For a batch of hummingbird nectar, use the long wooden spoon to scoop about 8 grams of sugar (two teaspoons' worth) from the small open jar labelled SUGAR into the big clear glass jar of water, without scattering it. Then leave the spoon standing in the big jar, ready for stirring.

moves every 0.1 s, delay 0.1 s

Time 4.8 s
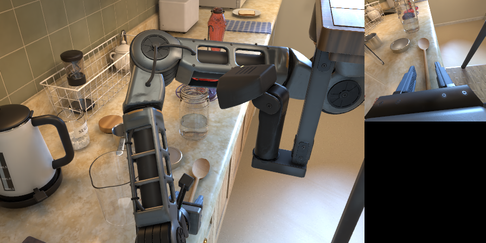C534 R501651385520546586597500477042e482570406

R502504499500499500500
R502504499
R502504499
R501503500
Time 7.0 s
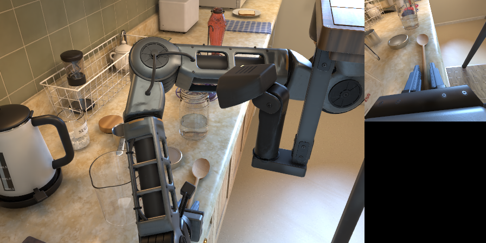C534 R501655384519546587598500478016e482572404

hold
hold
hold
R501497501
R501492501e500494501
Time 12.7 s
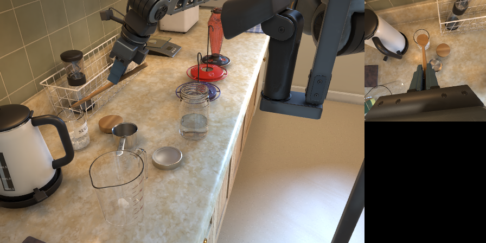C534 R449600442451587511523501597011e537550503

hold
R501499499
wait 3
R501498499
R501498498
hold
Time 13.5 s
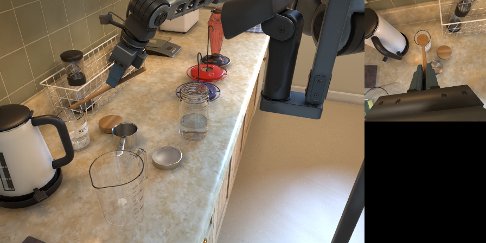C534 R448601442450586511522500597011e537550503

hold
hold
R499501500
R496504500500500499500
R492510500499500498500
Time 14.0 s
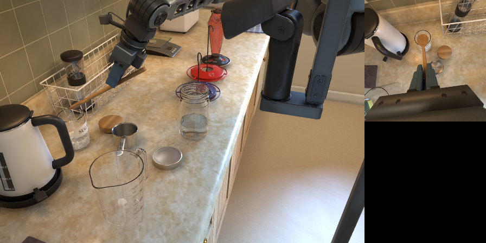C534 R448601442450586511522500597011e537550503

R488513501499500497500
R484513502499500493500
R480509503498500488500
R478503504496500485500
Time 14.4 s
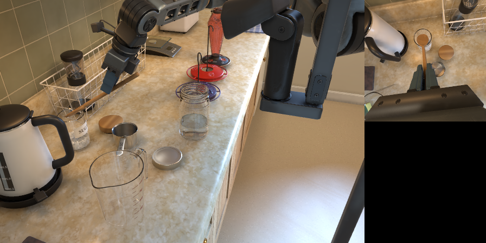C534 R442607442458590510522500597011e530552499

R478498505496500483500
R479496505496500482500
R480496505496500482500e466492474
R482496505496500482500
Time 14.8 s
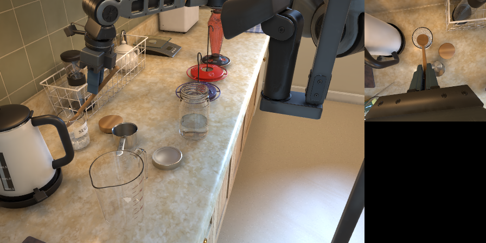C534 R432607444482598504522500597011e517550490

R483496504496500482500
R485499503496500483500
R486502503497500486500
R490507502498500491500
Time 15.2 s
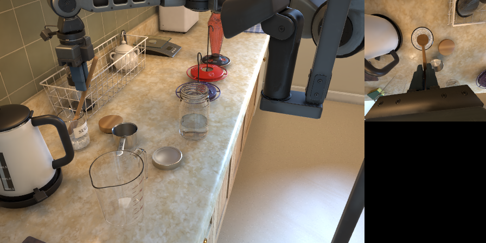C534 R426607446505600498522500597011e507550480

R495510502
R498511502
R499511501501500502500
R502511499502500505500e507502509
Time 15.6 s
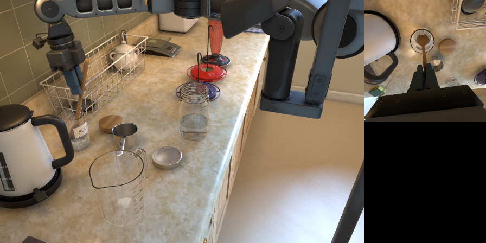C534 R422612447513599497522500597011e502553474

R507509498502500509500
R511504497503500512500
R513500497503500514500
R515493496503500517500
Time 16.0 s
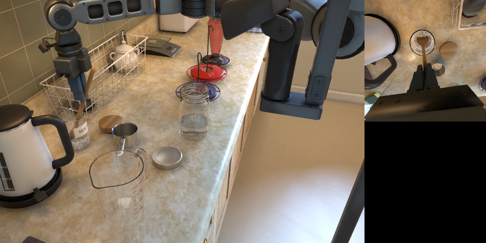C534 R425615446499600501522499598011e510553483

R518487496504500518500
R521488495504500519500
R521493494504500519500
R521498495504500519500e529501521
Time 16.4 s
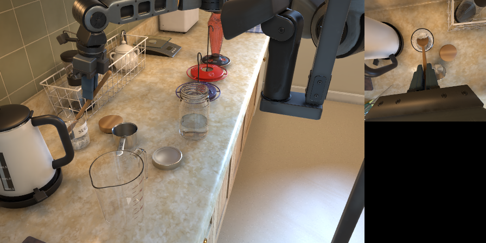C534 R431612444477597505522500597011e520552492

R519502495504500518500
R518506495504500518500
R517509495504500519500
R515510496505500518500
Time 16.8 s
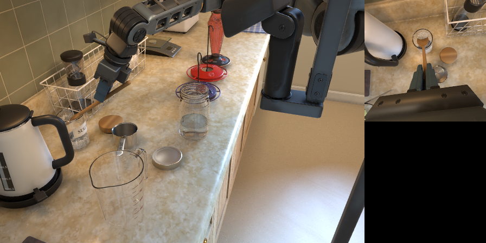C534 R439614443452587511523500597011e531555500

R514512496505500517500
R514513496505500518500
R514513496504500519500
R512511496504500518500
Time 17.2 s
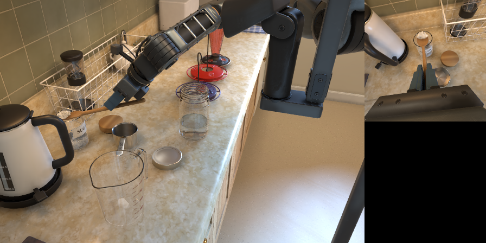C534 R446620441428568516523500597011e543571504

R510509497504500517500
R507505498504500514500
R505500498503500510500
R503497499502500507500
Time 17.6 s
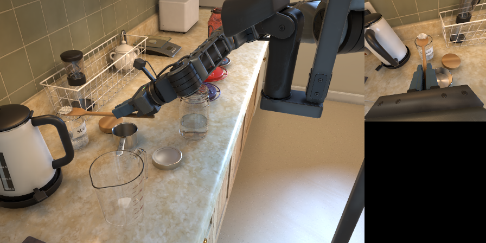C534 R449624441416551519522501597011e548581503

R502497499501500504500
hold
R501498499500500501500
hold
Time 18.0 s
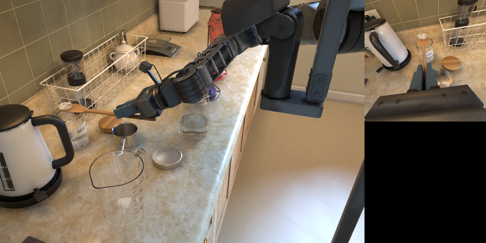C534 R450623440413546520522500597011e550584503

hold
hold
hold
hold
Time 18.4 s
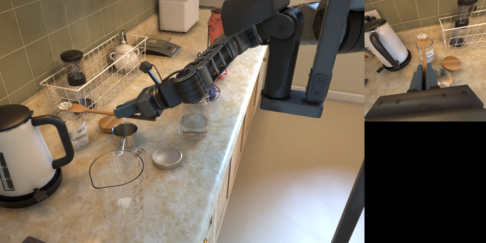C534 R450623440413545520522501597011e550584503

R501497499500500498500
R501495499499500496500
R501490500498500492500
R501486501497500488500
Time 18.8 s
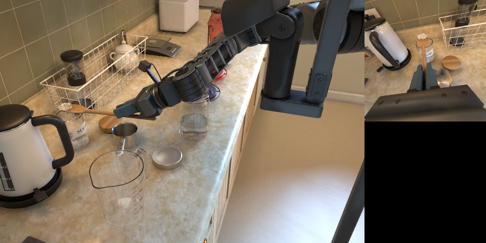C534 R450623440414548519522501597011e549582503

R500484501497499484500
R499484501497499484500
hold
R501499500500500501500
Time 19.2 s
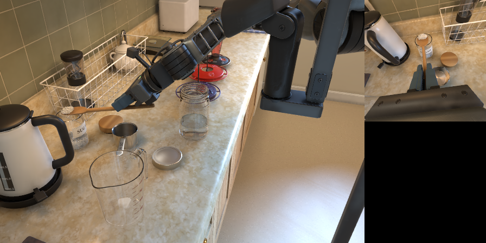C534 R449617441426565516522500598011e544568505

R502508500503500510500
R503512499504500515500
R502512499504500516500
R501510498503500513500
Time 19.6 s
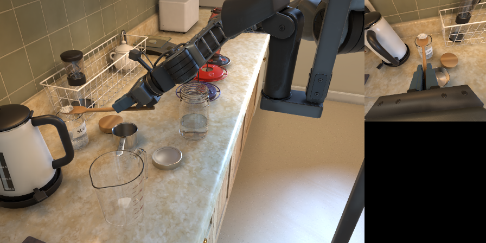C534 R450620441420558518522499598011e546574504

R501507499502500509500
R501504499501500506500
hold
hold
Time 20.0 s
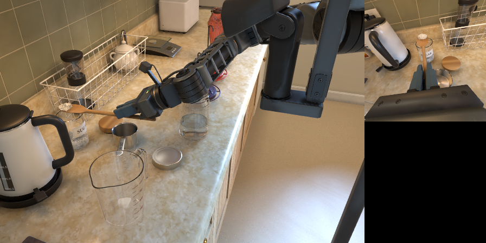C534 R450624441413545519522500598011e550583503

hold
hold
hold
R500495499
